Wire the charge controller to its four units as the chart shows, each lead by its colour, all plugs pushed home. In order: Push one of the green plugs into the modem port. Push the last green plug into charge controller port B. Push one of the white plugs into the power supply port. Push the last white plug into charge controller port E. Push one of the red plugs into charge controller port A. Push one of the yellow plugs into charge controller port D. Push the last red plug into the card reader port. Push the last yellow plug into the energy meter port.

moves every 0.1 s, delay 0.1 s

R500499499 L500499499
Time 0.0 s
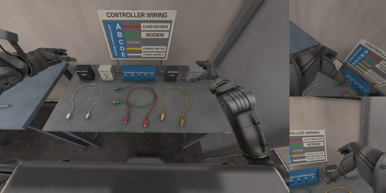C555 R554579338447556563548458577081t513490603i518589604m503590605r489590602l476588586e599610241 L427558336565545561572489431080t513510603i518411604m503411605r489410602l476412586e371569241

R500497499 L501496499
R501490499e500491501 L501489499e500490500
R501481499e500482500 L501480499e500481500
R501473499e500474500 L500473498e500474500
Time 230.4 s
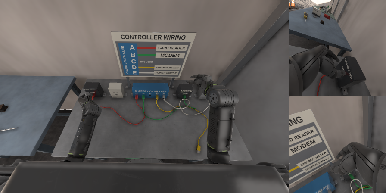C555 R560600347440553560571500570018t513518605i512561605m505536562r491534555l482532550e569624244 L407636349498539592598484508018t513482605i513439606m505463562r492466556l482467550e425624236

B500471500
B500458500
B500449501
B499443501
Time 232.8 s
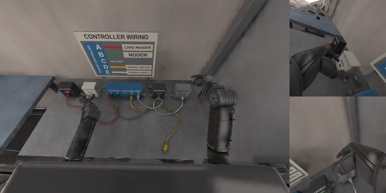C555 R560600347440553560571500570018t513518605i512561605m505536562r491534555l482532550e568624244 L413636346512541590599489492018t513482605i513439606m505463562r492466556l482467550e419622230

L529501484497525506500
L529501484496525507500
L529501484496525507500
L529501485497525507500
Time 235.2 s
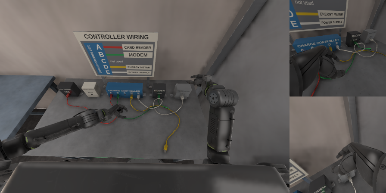C555 R560600347440553560571500570018t513518605i512561605m505536562r491534555l482532550e569624244 L472641315565575489484500401018t513482605i513439606m505463562r492466556l482467550e381586258

L533501486500526500500e511485545
L532501486500526500500e514483548
L532501486500526500500e518481550
L532501486500526500500e523479552
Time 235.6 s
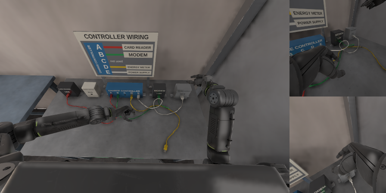C555 R560600347440553560571500570018t513518605i512561605m505536562r491534555l482532550e569624244 L483642310560575471457500410018t513482605i513439606m505463562r492466556l482467550e385581272

L532501487500526501500e528478553
L532501487501526501500e531484547
L532501486501526501500
L533501485500526500500
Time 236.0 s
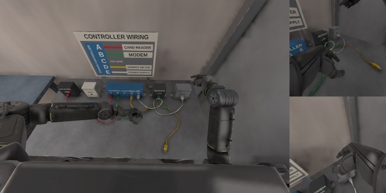C555 R560600346440553560571500570018t513518605i512561605m505536562r491534555l482532550e569624244 L493642305549575456433500426018t513482605i513439606m505463562r492466556l482467550e394576287

L533500484500526500500
L534500484500526499500
L533500484500526499500
L533501484500526500500
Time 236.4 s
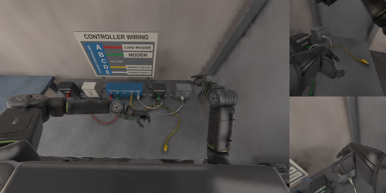C555 R560600346440553560571500570018t513518605i512561605m505536562r491534555l482532550e569624244 L503643300534575444414500449018t513482605i513439606m505463562r492466556l482467550e404582293

L533502484500526500500
L533503484500525500500
L533504484500525500500e549511517
L533506484500525500500e552510515
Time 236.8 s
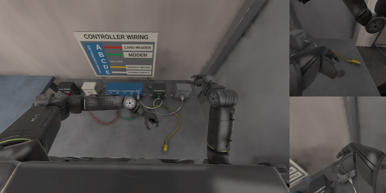C555 R560600346440553560571500570018t513518605i512561605m505536562r491534555l482532550e568624244 L513644295516575436403500475018t513482605i513439606m505463562r492466556l482467550e418587298

L532509484501526500500e554510512
L531511484501526500500e556511507
L530513484500525500500e559511504
L528515485500525500500
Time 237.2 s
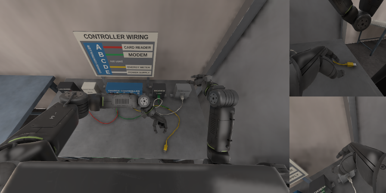C555 R560600346440553560571500570018t513518605i512561605m505536562r491534555l482532550e568624244 L522647290497575434400499504018t513482605i513439606m505463562r492466556l482467550e436590301

L525516487500523500500
L521516489501520499500
L517514490501514499500
L513513492501509500500e529511488
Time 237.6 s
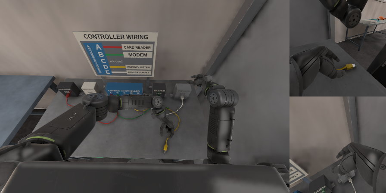C555 R560600346440553560571500570018t513518605i512561605m505536562r491534555l482532550e568624244 L530652286481575437404500529018t513482605i513439606m505463562r492466556l482467550e453593299

L508509494
hold
hold
hold
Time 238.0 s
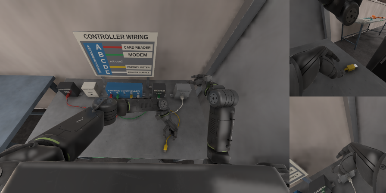C555 R560600346440553560571500570018t513518605i512561605m505536562r491534555l482532550e568624244 L532655285477575438406499534018t513482605i513439606m505463562r492466556l482467550e457596297

hold
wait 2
L497501495500498500500
L494504489501495501500
L490508483501492503500
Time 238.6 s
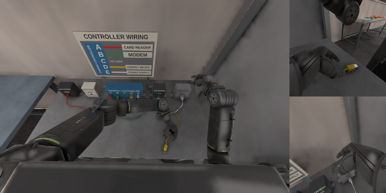C555 R560600346440553560571500570018t513518605i512561605m505536562r491534555l482532550e568624244 L532656284478575438405499532018t513482605i513439606m505463562r492466556l482467550e456596297

L489511479501490504500
L489513480501491503500
L491513483501494502500
L494512488
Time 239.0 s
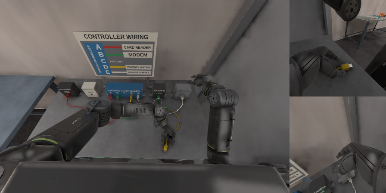C555 R560600346440553560571500570018t513518605i512561605m505536562r491534555l482532550e568624244 L529660278481575437403495523018t513482605i513439606m505463562r492466556l482467550e449598296

L496509493
L498505496
hold
hold
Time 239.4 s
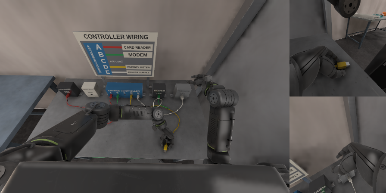C555 R560600346440553560571500570018t513518605i512561605m505536562r491534555l482532550e568624244 L528662276481576437403495522018t513482605i513439606m505463562r492466556l482467550e448600295

hold
Lt500497500i500504500
Lt500495500i500506500
Lt500495500i500506500
Lt500495500i500506500
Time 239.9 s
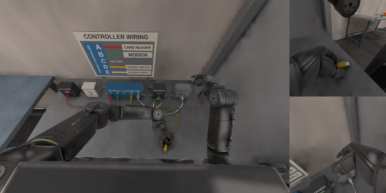C555 R560600346440553560571500570018t513518605i512561605m505536562r491534555l482532550e568624244 L528662276481576437403495522012t513478605i513444606m505463562r492466556l482467550e448600295

Lt500496500i500506500
Lt500496500i501506500
Lt500496500i501507500
Lt500496499i501505498
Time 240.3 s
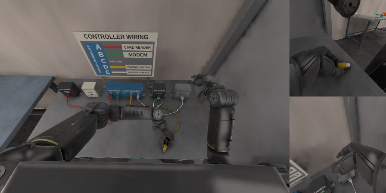C555 R560600346440553560571500570018t513518605i512561605m505536562r491534555l482532550e568624244 L528662276481576437403495522007t513476605i513448606m505463562r492466556l482467550e448600295

Lt500490497i501511496m500500498r500500498l501500499
Lt501484494i502516493m500500497l501500498
Lt502483494r500500497
Lt502482494i503517493m500500497l501500498
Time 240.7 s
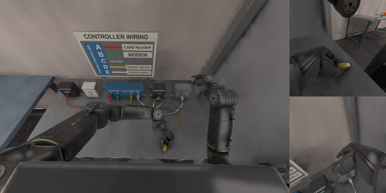C555 R560600346440553560571500570018t513518605i512561605m505536562r491534555l482532550e568624244 L528662276481576437403495522005t513474604i513450605m505463560r492466554l482467548e448600295

Lr500500498l501500498
Lm500500497r500500498
Lr500500498l500500498
hold
Lm500500498r500500498l500500498
L499497499t503477491i505523490m500500498r500500498
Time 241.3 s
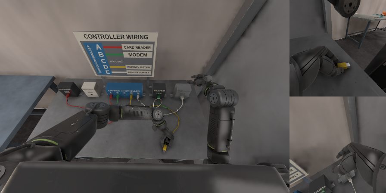C555 R560600346440553560571500570018t513518605i512561605m505536562r491534555l482532550e568624244 L528662276481576437403495522005t513474604i513450605m506463556r492466550l482467545e448600295

L499493499t503475490i505524489m500500498l500499498
L496487501500498500500m500500498r500499498
L492482503500495500500i505524488
L484479507500490500500
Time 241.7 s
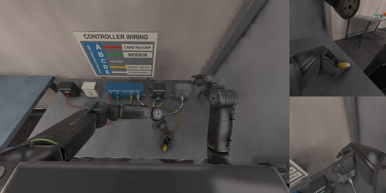C555 R560600346440553560571500570018t513518605i512561605m505536562r491534555l482532550e568624244 L527659276483576437402494520005t513474604i513451605m506463554r492466548l482466543e445598296

L476479511500484500500e456486506
L470480513500479499500e447485503
L466482515500476499500
L465485515499475499500
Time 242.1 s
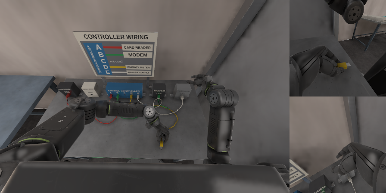C555 R560600346440553560571500570018t513518605i512561605m505536562r491534555l482532550e568624244 L520653281496576435400495500005t513474604i513451605m506463553r492466548l482466543e430594298

L464486515499475500500
L464488515499475500500
L464489516500475500500
L463491516500474500500
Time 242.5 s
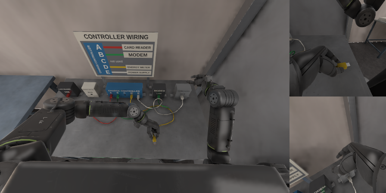C555 R560600346440553560571500570018t513518605i512561605m505536562r491534555l482532550e568624244 L509649286515576436404495472005t513474604i513451605m506463553r492466548l482466543e412589294

L463492515500474500500e455482480
L463494515500474500500e458482478
L463495515500475499500e462482477
L463496516500475499500e464484475
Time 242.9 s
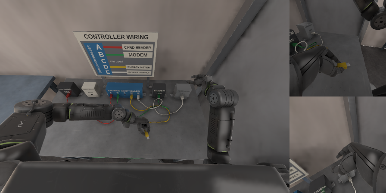C555 R560600346440553560571500570018t513518605i512561605m505536562r491534555l482532550e569624244 L498647292532576444416495445005t513474604i513451605m506463553r492466548l482466543e398583287

L464497515500475499500
L464498515500475500500
L464499515500475500500
L464500515500474500500
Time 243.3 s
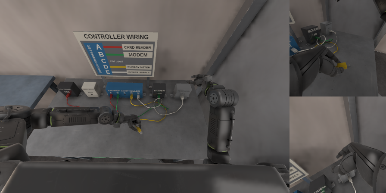C555 R560600346440553560571500570018t513518605i512561605m505536562r491534555l482532550e569624244 L486646298547576455435495424005t513474604i513451605m506463553r492466548l482466543e388580277

L464500515500474500500
L464500515500474500500
L464500515500474500500
L464501515500474500500
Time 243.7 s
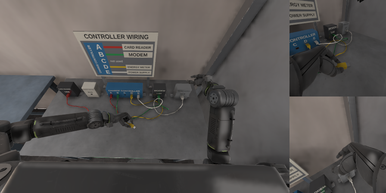C555 R560600347440553560571500570018t513518605i512561605m505536562r491534555l482532550e569624244 L475646304558575470459495409005t513474604i513451605m506463553r492466548l482466543e381581264

L463501515500474500500
L464501515500474500500
L464500515500474500500
L465500515501474500500
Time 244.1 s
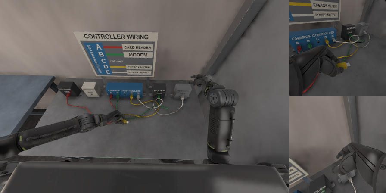C555 R560600347440553560571500570018t513518605i512561605m505536562r491534555l482532550e569624244 L464647309565575487487495401005t513474604i513451605m506463553r492466548l482466543e377582251

L465501515501474500500
L465501515501474500500
L465501515500474500500
L466501515500474501500
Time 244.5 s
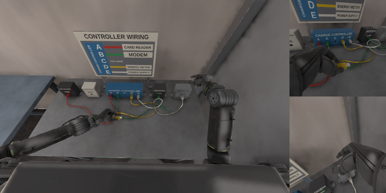C555 R560600347440553560571500570018t513518605i512561605m505536562r491534555l482532550e569624244 L452647315566575506515495401005t513474604i513451605m506463553r492466548l482466543e377584242

L466501515500473501500
L466501515500473500500m500499499r500499499l500499499
L466501515500473500500t504474489e507513484
L467501515500473500500e508514487
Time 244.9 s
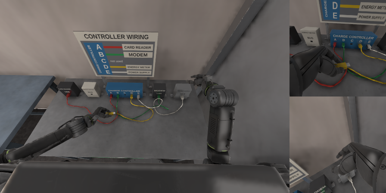C555 R560600347440553560571500570018t513518605i512561605m505536562r491534555l482532550e569624244 L441647321561575524542495410005t513474604i513451605m506462553r492465547l482465543e378587236

L467500515500474501500
L467500515500474501500
L467501515500474500500
L468501516500473500500
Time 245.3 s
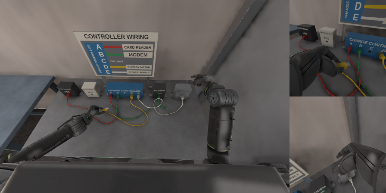C555 R560600347440553560571500570018t513518605i512561605m505536562r491534555l482532550e569624244 L430647327551576541566495425005t514474604i513451605m506462553r492465547l482465542e381592233

L468501516500473500500
L468501516500473500500e517522502
L469501516500474500500e517521505
L469501516500474500500e518521509
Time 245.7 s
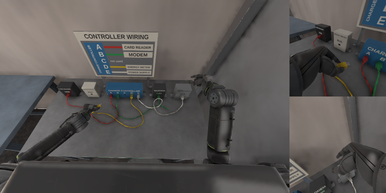C555 R560600347440553560571500570018t513518605i512561605m505536562r491534555l482532550e569624244 L418648333538575554585495448005t514474604i513451605m506462553r492465547l482465542e386598233

L469501517500474501500e519522512
L469501518500474501500t502475490r499499500e521523516
L470502519500474501500e522523520
L473504521500474500500e525523525
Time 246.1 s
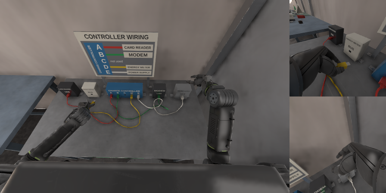C555 R560600347440553560571500570018t513518605i512561605m505536562r491534555l482532550e569624244 L407648339520575562597495474005t514474604i513451605m506462553r491464547l482465542e392605237

L475507524500474500500
L481509525500476500500
L488510524500479501500
L495510521500485501500t501475489
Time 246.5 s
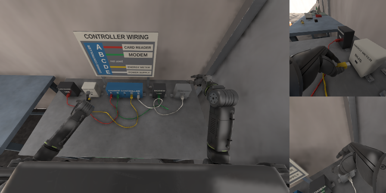C555 R560600347440553560571500570018t513518605i512561605m505536562r491534555l482532550e569624244 L400651347503575566600495501005t515474604i513451605m506462553r491464547l482465542e401612246

L500509518500491500500
L501506513
hold
hold
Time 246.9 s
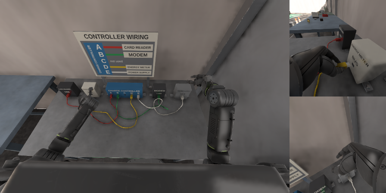C555 R560600346440553560571500570018t513518605i512561605m505536562r491534555l482532550e569624244 L399654352498576565599495509005t514474604i513450605m506462553r491464547l482465542e406614252

hold
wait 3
Lt500475490
hold
hold
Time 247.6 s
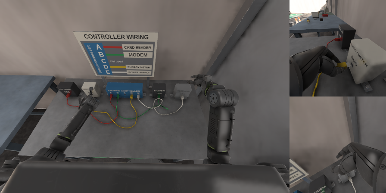C555 R560600347440553560571500570018t513518605i512561605m505536562r491534555l482532550e569624244 L399654353498576566599495509005t514474604i513450605m506462553r491464547l482465542e407614253

hold
hold
L501500499
hold
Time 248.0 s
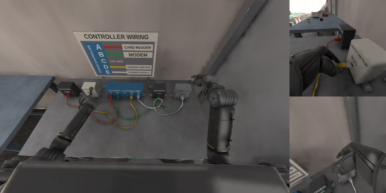C555 R560600347440553560571500570018t513518605i512561605m505536562r491534555l482532550e569624244 L399654353498576566599495509005t513474604i513451605m506462553r491464547l482465542e407614253

hold
L501500502505503500500
L501500504509506500500
L501500504
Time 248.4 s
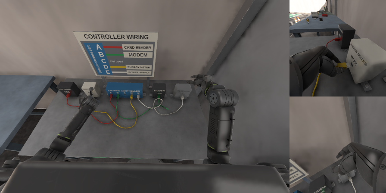C555 R560600347440553560571500570018t513518605i512561605m505536562r491534555l482532550e569624244 L399654353500573568600495506005t513474604i513451605m506462553r491464547l482465542e406614252

L500499503505504500500
L500499502
L500499502
L501499502
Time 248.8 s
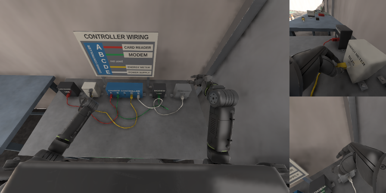C555 R560600347440553560571500570018t513518605i512561605m505536562r491534555l482532550e569624244 L400654355502570571600494503005t513474604i513451605m506462553r491464547l482465542e406614251

L502499501
L503499501500499500500
L503500502500498499500
L502500504500497498500t504475489
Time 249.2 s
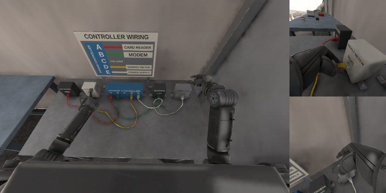C555 R560600347440553560571500570018t513518605i512561605m505536562r491534555l482532550e569624244 L400654355502570571600494504005t511474604i513450605m506462553r491464547l482465542e407615252

L501499506501497497500
L501499506e501499508
L501499506501499498500
Lt508477491
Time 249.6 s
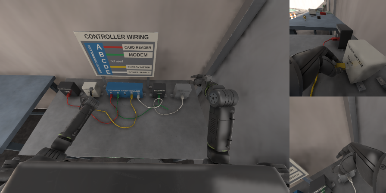C555 R560600347440553560571500570018t513518605i512561605m505536562r491534555l482532550e569624245 L400654357501570572599491506004t508472603i513449606m506462553r491464547l482465542e407615254

hold
L502500504500500500500
hold
Lt510478491
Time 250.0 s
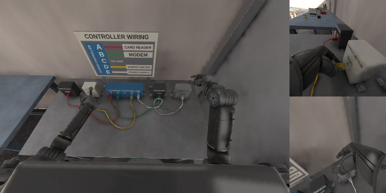C555 R560600347440553560571500570018t513518605i512561605m505536562r491534555l482532550e569624245 L400654357501570571599491507004t508472603i513449606m506462553r491464547l482465542e407614254

hold
hold
L501499500501502502500
L501499497501504504500t511478491
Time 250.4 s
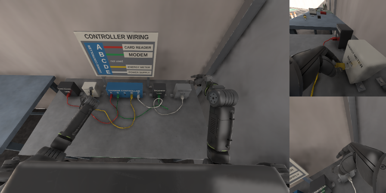C555 R560600347440553560571500570018t513518605i512561605m505536562r491534555l482532550e569624245 L400654357501570571599491506004t509472603i513449606m506462553r491464547l482465542e407614254

L500500494
L499500491
L498499491500501501500
L499499492
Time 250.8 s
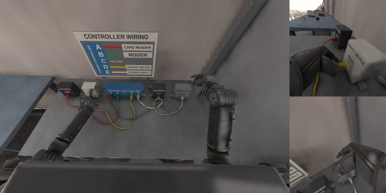C555 R560600347440553560571500570018t513518605i512561605m505536562r491534555l482532550e569624244 L400654354502570572600494503004t519473604i513450605m506462553r491464547l482465542e405614250

L500499494t499477491
hold
Lt495478491
hold
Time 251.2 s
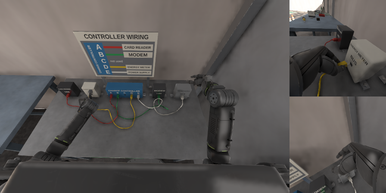C555 R560600347440553560571500570018t513518605i512561605m505536562r491534555l482532550e569624244 L400654353502570572600495503004t520472604i513450605m506462553r491464547l482465542e405614249

hold
hold
hold
Lt496478491i505526488
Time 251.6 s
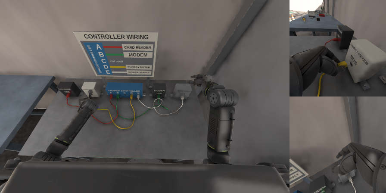C555 R560600347440553560571500570018t513518605i512561605m505536562r491534555l482532550e569624244 L400654353502570572600495503004t518472604i513450605m506462553r491464547l482465542e405614249

hold
hold
hold
L500498500498503501500
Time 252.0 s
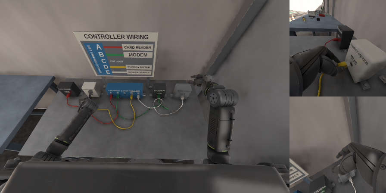C555 R560600347440553560571500570018t513518605i512561605m505536562r491534555l482532550e569624244 L400654353502570572600495503004t516473604i513449606m506462552r491464547l482465542e405614249

L500498500496506502500t497478491i505527487
L500498501494510503500
L499498501493512503500
L499498501494510503500
